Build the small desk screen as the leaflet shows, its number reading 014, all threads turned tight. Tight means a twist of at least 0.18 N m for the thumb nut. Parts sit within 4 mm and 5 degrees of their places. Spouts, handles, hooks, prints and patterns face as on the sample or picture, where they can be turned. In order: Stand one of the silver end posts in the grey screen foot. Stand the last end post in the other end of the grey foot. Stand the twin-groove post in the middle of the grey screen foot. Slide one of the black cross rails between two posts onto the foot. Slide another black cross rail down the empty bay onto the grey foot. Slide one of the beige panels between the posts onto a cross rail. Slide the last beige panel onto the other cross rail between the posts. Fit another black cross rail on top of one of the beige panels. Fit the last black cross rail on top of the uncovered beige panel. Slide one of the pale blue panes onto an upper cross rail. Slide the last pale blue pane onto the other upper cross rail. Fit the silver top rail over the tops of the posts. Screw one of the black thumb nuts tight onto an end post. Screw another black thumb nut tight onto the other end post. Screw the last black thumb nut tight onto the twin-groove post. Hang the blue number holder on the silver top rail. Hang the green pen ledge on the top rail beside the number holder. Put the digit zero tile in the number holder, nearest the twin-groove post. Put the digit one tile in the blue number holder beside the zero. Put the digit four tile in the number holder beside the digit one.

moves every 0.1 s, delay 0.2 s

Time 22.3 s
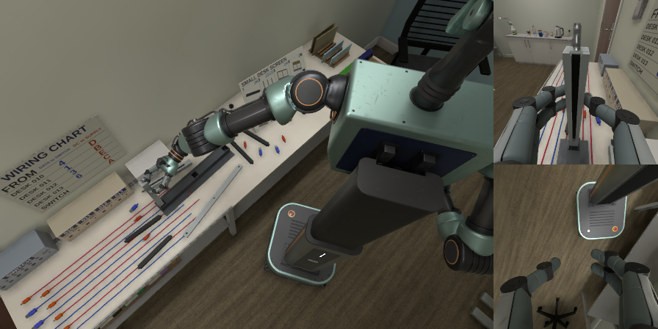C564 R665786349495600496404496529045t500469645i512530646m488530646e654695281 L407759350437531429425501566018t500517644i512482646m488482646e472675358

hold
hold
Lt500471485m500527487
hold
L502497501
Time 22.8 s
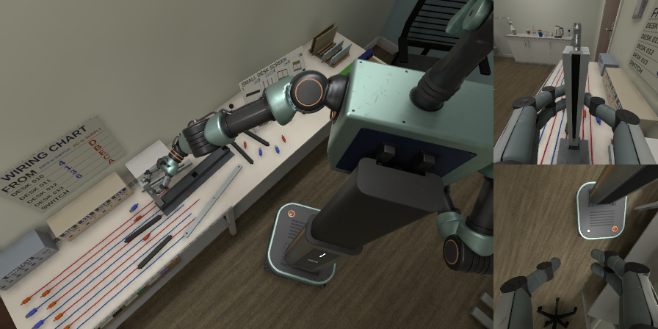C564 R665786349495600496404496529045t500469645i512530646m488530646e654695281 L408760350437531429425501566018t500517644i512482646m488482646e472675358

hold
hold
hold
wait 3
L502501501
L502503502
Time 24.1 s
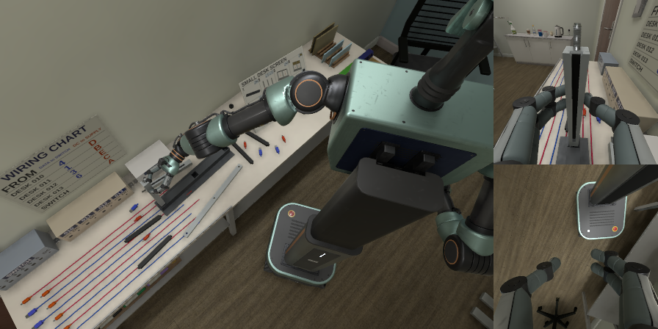C564 R665786350495600496404496529045t500469645i512530646m488530646e654695281 L408762351437531429425501566018t500517644i512482646m488482646e473678358

L501504501
hold
hold
hold
L501500500
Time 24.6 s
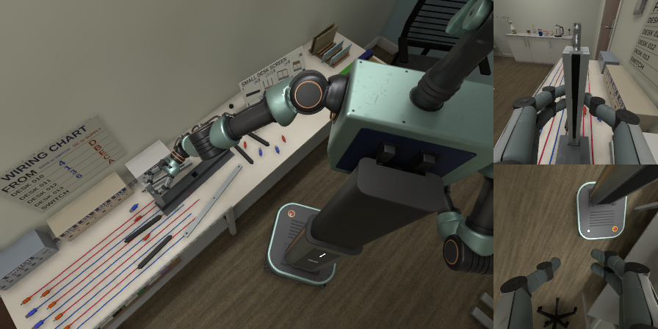C564 R665786350495600496404496529045t500469645i512530646m488530646e654695281 L408764351437531429425501566018t500517644i512482646m488482646e475681358

L500502500
L499505500500499499500
L498507501
L499508501
L501509500
L501508500500500500500
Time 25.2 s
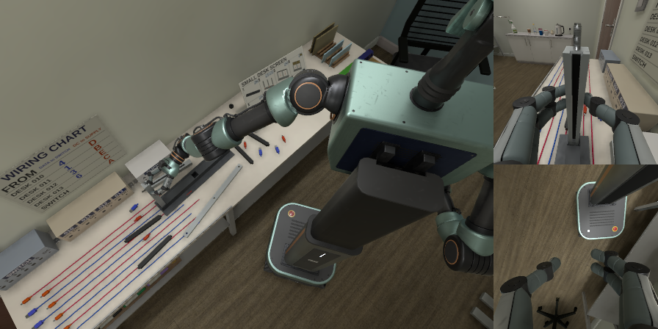C564 R665786349495600496404496529045t500469645i512530646m488530646e654695281 L407766351438532428424501565018t500517644i512482646m488482646e477684360

L502507500
hold
L501500500
hold
hold
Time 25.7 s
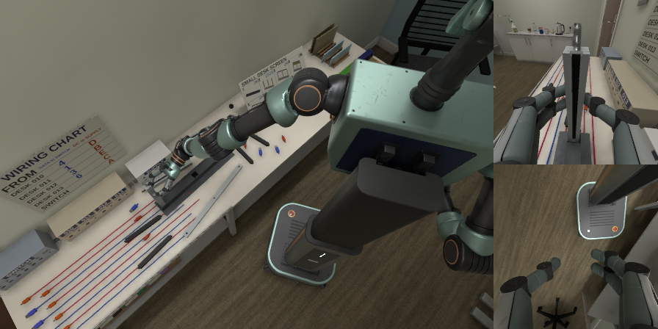C564 R665786350495600496404496529045t500469645i512530646m488530646e654695281 L407771351439532428424502565018t500517644i512482646m488482646e481690363

hold
Lt500485494i500513496m500514495
Lt500500501i500501500m500501500
L501497500t500501500i500499500m500499500
Lt500502500i500497500m500497500
Lt500503499i500496500m500496500
L502498502t500507500i500493500m500493500
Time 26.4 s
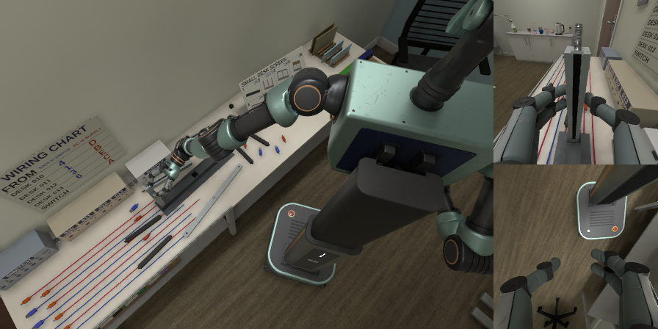C564 R665786350495600496404496529045t500469645i512530646m488530646e654695281 L407771351439532428424502565021t500519646i512481647m488481647e481689363

L506497506t500507500
L510495511
L514493514t500503500
L515492515m500499500
L511494512
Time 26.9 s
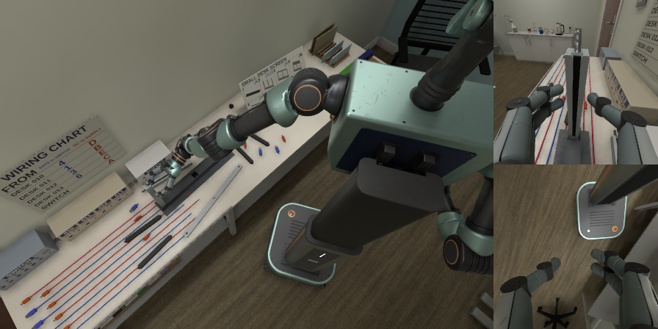C564 R665786349495600496404496529045t500469645i512530646m488530646e654695281 L409770354438532428424502565036t500527645i512474647m488474647e480688362

L506496507
hold
hold
L501499500
hold
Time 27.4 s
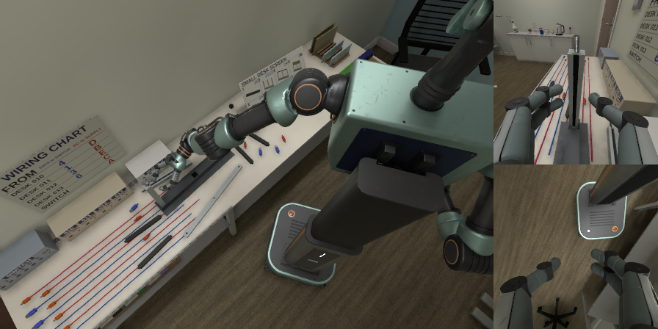C564 R665786350495600496404496529045t500469645i512530646m488530646e654695281 L413768359438532428424502565038t500528645i512473647m488473647e479686362

hold
hold
hold
R501501500
R501505500e500505500 L501504500e499505500
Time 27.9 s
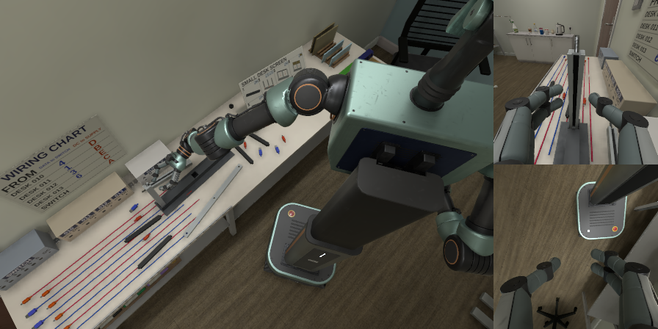C564 R665786350495600496404496529045t500469645i512530646m488530646e654695281 L413768359438532428424502565038t500528645i512473647m488473647e479687362

R501513500e500513500 L501512500e499513500
R501520500e500520500 L501520500e500520500
R501526500e499524501 L501525500e503526502
R501527500e499524502 L501526500e504527502
R501525500e499523501 L501524500e502525502
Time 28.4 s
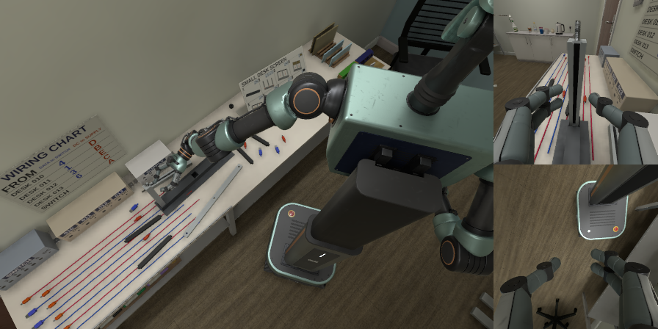C564 R665791349495600496404496529045t500469645i512530646m488530646e654700281 L413773359439532428424502565038t500528645i512473647m488473647e479692362

R501522500e500522500 L501521500e500522500
R501521500e500522500 L501520500e499521500
R501520500e500521500 L501519500e499520499
R501521500e500521500 L501520500e499521500
R501517500e501520499 L501517500e497517498
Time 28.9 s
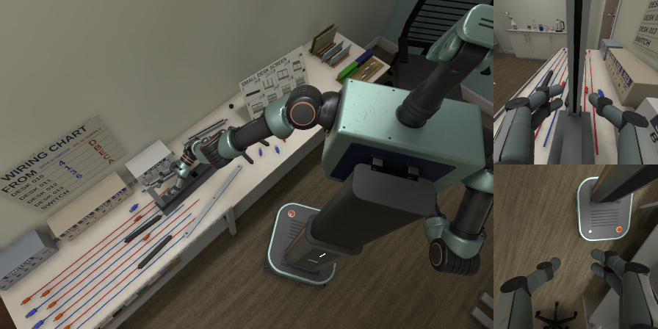C564 R665804350495600496404496529045t500469645i512530646m488530646e653712281 L413786359439532428424502565038t500528645i512473647m488473647e480705362

R501511500e501515498 L501510500e494510497
hold
hold
hold
hold
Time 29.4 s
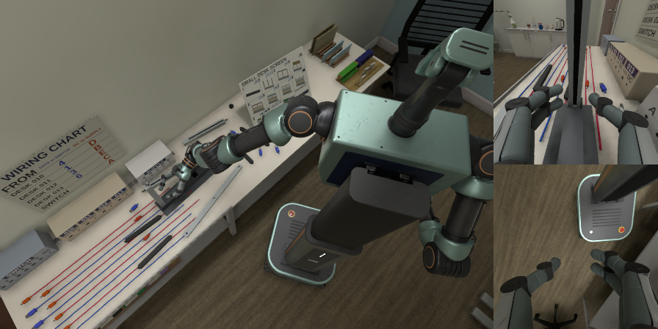C564 R665811349495600496404496529045t500469645i512530646m488530646e654721281 L413793359438532428424502565038t500528645i512473647m488473647e479712361

hold
L502499503502499501500t500502500i500498500m500498500
L503499506505498503500
L505499512510496506500
L507499516513495508500
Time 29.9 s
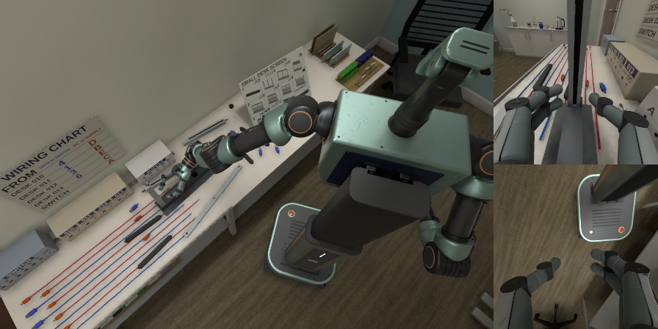C564 R665811349495600496404496529045t500469645i512530646m488530646e654721281 L414793359439533428424500565040t500529645i512472647m488472647e479712362

L508499519515494509500
L508499519516494509500
L508499520516493509500
L509499521516492509500
L509498521516492509500
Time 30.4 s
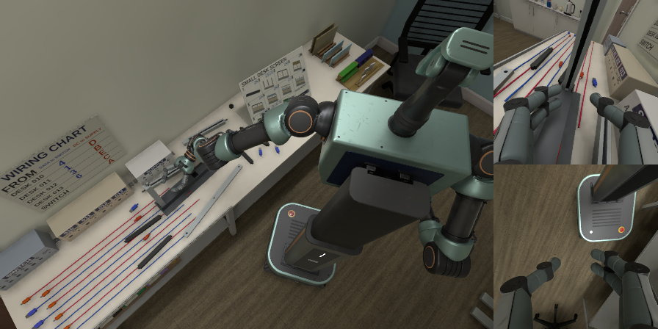C564 R665811350495600496404496529045t500469645i512530646m488530646e654721281 L417793368440541432420473554042t500530645i512471647m488471647e476709363

L509498522517492509500
L509499520516491508500
L509498521516491508500
L510498522516491508500
L510498521515490508500
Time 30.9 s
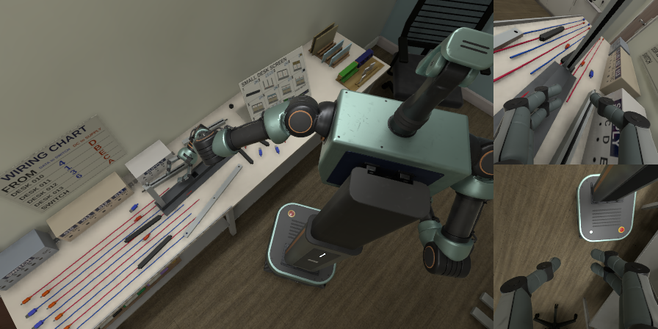C564 R665811350495600496404496529045t500469645i512530646m488530646e654721281 L421793380443551436420447529042t500530645i512471647m488471647e474706366

L510498522516490508500
L510498521515490507500
L510497522515489507500
L510497522515489507500
L510497522516489507500
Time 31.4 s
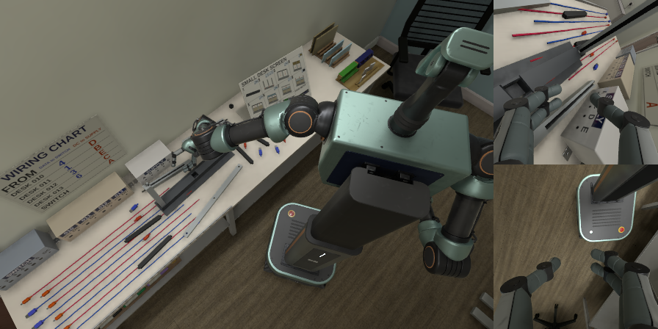C564 R665811350495600496404496529045t500469645i512530646m488530646e654721281 L426793391446560442426432498042t500530645i512471647m488471647e472703370

L510498522515489506500
L510498522514488506500
L511498523515487506500
L511499523515487506500
L511501522514487506500
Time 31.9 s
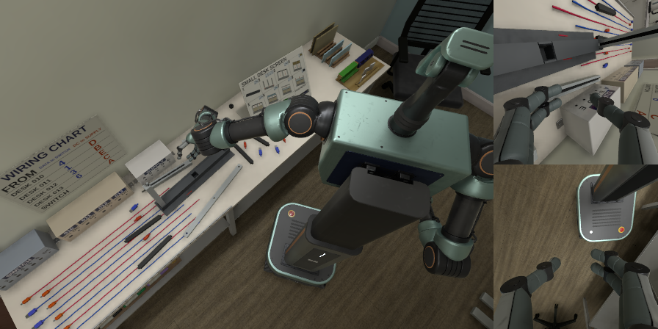C564 R665811350495600496404496529045t500469645i512530646m488530646e654721281 L431793403449569448439429465042t500530645i512471647m488471647e472702373

L511503522514487505500
L512504522514486505500
L511504522514486505500
L511504522513486504500
L511504522513487504500
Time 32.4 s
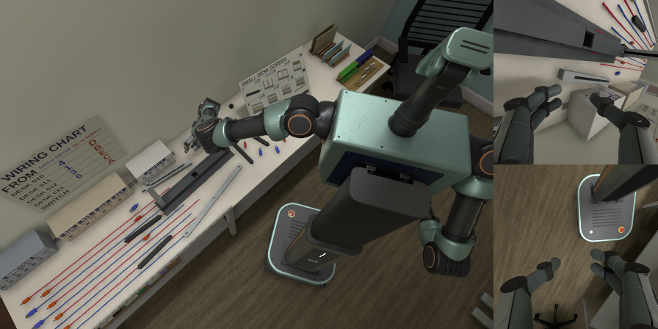C564 R665811350495600496404496529045t500469645i512530646m488530646e654721281 L436794416454576455459437434042t500530645i512471647m488471647e474704377

L512504523514486504500
L512504523513485504500
L512504524513485503500
L512503523513485503500
L512503523513485503500
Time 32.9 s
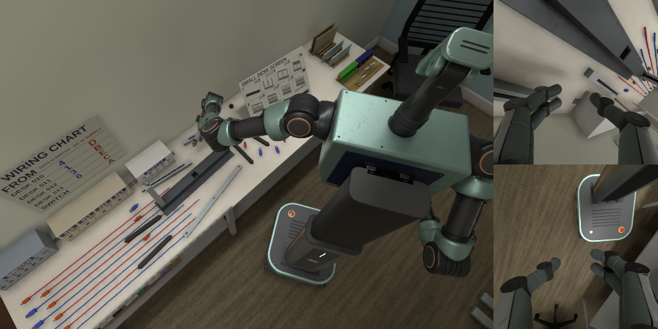C564 R665811350495600496404496529045t500469645i512530646m488530646e654721281 L442797428459583462484453413042t500530645i512471647m488471647e478709381

L512503523512484503500
L512503523512484502500
L512502523512484502500
L512502523511484502500
L513502523511484501500
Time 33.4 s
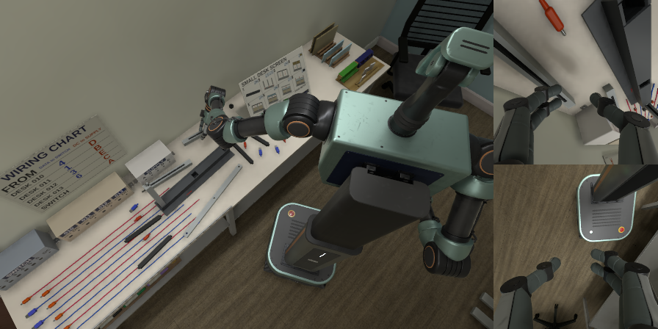C564 R665811350495600496404496529045t500469645i512530646m488530646e654721281 L448799441464589471512473404042t500530645i512471647m488471647e483714387

L513501524511484501500
L512501523511483501500
L512502523511483500500
L512504522510484500500
L511507518508487500500
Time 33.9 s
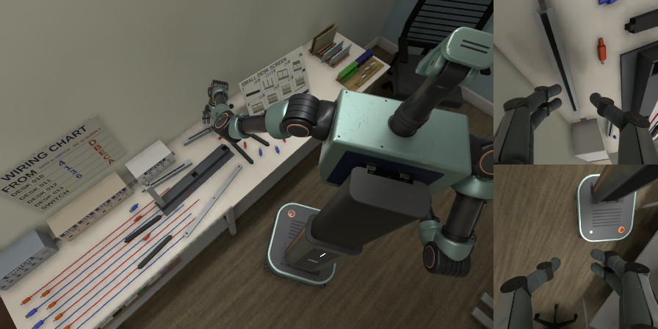C564 R665811350495600496404496529045t500469645i512530646m488530646e654721281 L453801453470593478538490408042t500530645i512471647m488471647e488717394

L507511512506491500500
L504514506
L502511502501499500500
L501506500501500500500
hold
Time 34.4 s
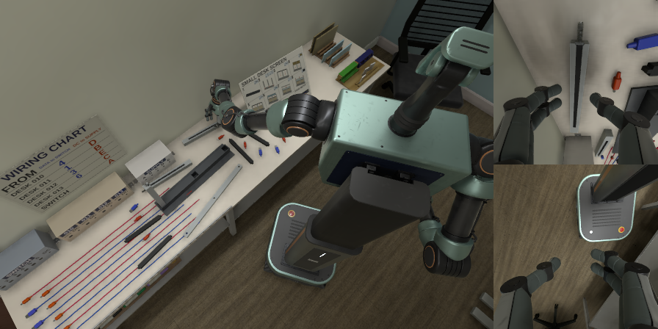C564 R665811350495600496404496529045t500469645i512530646m488530646e654721281 L457807461474595484556501417042t500530645i512471647m488471647e494719401

hold
hold
hold
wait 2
L500499499
hold
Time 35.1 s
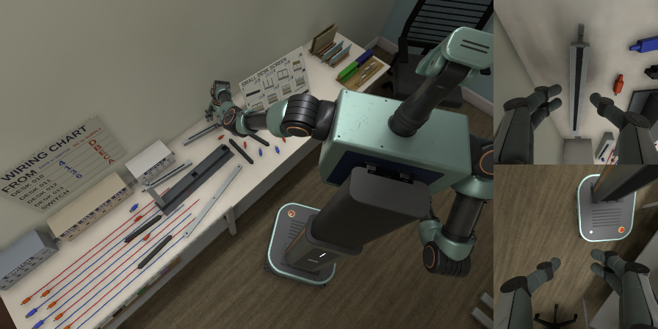C564 R665811350495600496404496529045t500469645i512530646m488530646e654721281 L457808461474595484557502418042t500530645i512471647m488471647e495719402

hold
hold
L501499499
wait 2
L501502499t500498500i500502500m500502500
L501506498500500501500t500492498i500507498m500507498
L501511498t500498500i500502500m500503500
L502513499t500491498i500507498m500508498
L502511499t500502501i500499501m500498501
L501506500t500499501i500502501m500502501
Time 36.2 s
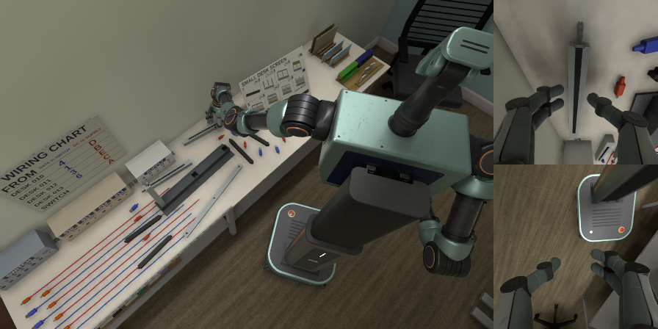C564 R665811350495600496404496529045t500469645i512530646m488530646e654721281 L457811461473595484557502418033t500525644i512475646m488475646e497720403

L500503499t500498501i500502501m500503501
L500501500i500504500
L500500499t500496500i500505500m500505500
Lt500496500i500505500m500505500
Lt500496500i500504500m500505500
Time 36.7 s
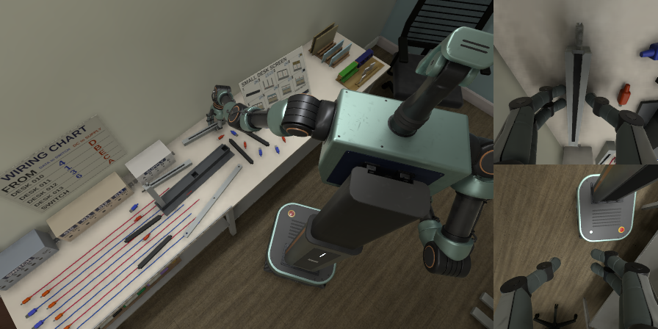C564 R665811350495600496404496529045t500469645i512530646m488530646e654721281 L458815461473595484556502418028t500523645i512477647m488478647e500720406

Lt500501500i500505500m500501500
Lt500495498i500504499m500505498
Lt500482492i500513495m500515494
Lt500470485i500521491m500523490
Lt500468483i500524489m500526488
hold
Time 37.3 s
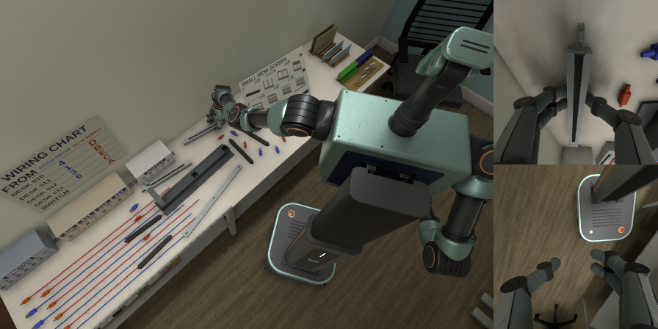C564 R665811350495600496404496529045t500469645i512530646m488530646e654721281 L458815461473595484556502418019t500519645i512483646m488483646e500720406

L501496499
L501491499
L500480500
L501469500
L504456500
